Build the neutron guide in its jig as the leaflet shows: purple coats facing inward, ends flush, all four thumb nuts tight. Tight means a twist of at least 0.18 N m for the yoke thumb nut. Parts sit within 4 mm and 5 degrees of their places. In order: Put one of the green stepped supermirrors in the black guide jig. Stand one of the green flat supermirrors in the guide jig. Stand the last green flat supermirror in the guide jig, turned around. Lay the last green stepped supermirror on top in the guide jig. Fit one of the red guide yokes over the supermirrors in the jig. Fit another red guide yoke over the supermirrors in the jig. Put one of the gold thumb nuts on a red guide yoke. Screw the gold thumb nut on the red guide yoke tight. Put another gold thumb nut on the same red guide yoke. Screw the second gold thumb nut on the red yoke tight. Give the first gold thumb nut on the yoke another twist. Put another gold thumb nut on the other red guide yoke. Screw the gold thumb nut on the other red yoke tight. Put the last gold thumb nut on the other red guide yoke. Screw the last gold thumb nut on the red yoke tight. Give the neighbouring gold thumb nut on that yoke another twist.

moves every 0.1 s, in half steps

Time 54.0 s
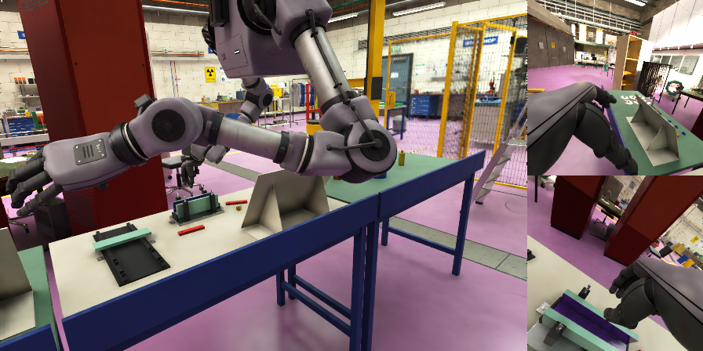C516 R414607584488599504438489577030t515525625i522569625m505569625r489540566l473538559e499515585 L421539371439566544572524565096t515512623i526395624m505394625r484394622l460398603e546535385

R451480418518502549500t500489500i501511500m500511500
R443498408520502553500t500489500i501511500m500511500
R441508402518500553500t500489500i501511500m500511500
R439512402512500546500t500491500i501508500m500508500
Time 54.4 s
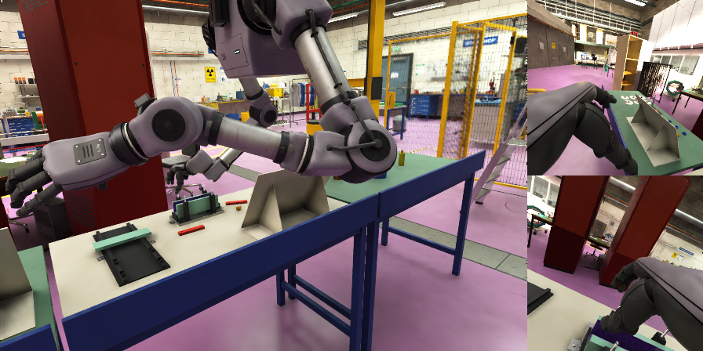C516 R401605567455588518448458574058t515511625i524583625m505583625r489540566l473538559e503531564 L421539371439566543572524565096t515512623i526395624m505394625r484394622l460398603e546535386

R437516404505498536500
R431520402497498524500
R433522408490496510500
R433526412482496497500
